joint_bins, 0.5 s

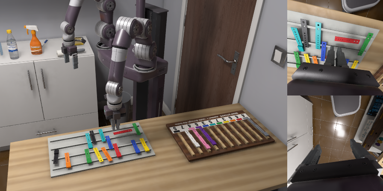R joints 3 -3 31 126 -1 26 -2, 308 -202 178, 0 -1 -100, 0 100 -1, 94. L joints 27 27 34 97 -2 21 43, 383 353 68, 0 1 -100, -93 38 1, 11. Torso joints 721. Base. Camera 1026 1266 950, -57 -63 -53, -76 65 3

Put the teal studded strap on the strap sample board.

128 127 128 129 128 128 128 255 100 148 122 106 129 134 155 29 128 128 128 128
